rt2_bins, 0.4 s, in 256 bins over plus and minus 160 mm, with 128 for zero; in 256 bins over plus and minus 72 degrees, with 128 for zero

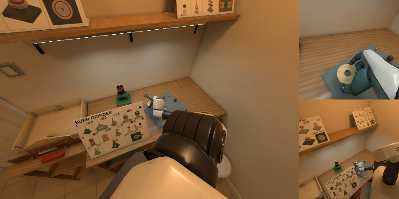R 344 -526 84, 41 9 -91, 21 -98 0, 36, tips 15 12 124, 15 82 126, 6 45 63, -10 42 56, -22 42 51. Base. Head -55 49. Camera 34 -70 773, 38 -54 -75, -82 -58 0

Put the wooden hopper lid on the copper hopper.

0 165 135 191 128 128 133 199 128 128 128 128 128 128 128 128 128 128 128 128 128 128 128 128 128 128 128 128
